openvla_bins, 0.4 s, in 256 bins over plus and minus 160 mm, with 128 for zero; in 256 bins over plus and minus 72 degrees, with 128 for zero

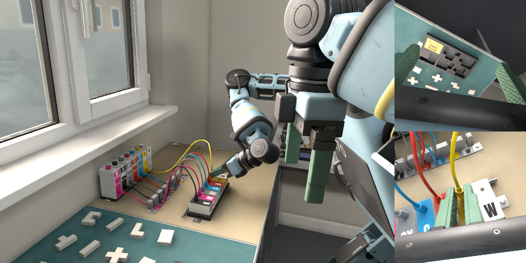R 59 146 1023, -73 40 55, 48 -26 84, 11. L 151 59 420, -2 95 31, -7 31 -95, 110. Base. Camera 526, 1 -95 -31

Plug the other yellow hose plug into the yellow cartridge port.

128 131 129 128 128 128 0 128 128 128 128 128 128 255 128 128 128
